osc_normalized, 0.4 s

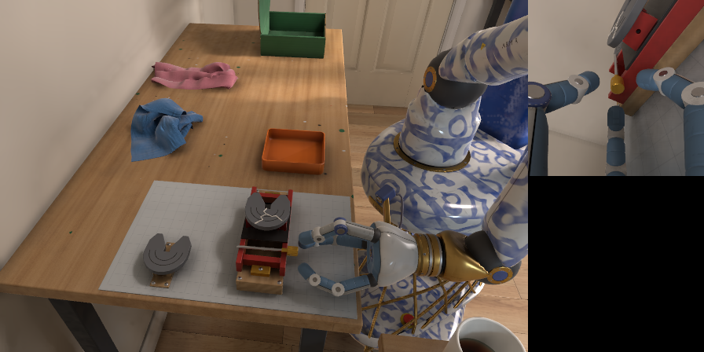R 479 137 52, 83 -56 -5, -4 3 -100, 38, tips 0 -26 147, 26 15 147, -22 13 147. Base. Camera 703 414 504, -36 -66 -66, -88 48 0

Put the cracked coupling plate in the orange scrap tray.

[-0.072, 0.008, 0.128, 0.295, 0.208, -0.091, -0.24, 0.000, -0.135, -0.004, 0.083, 0.047, -0.001, -0.112, 0.067, 0.001, 0.000, 0.000, 0.000]
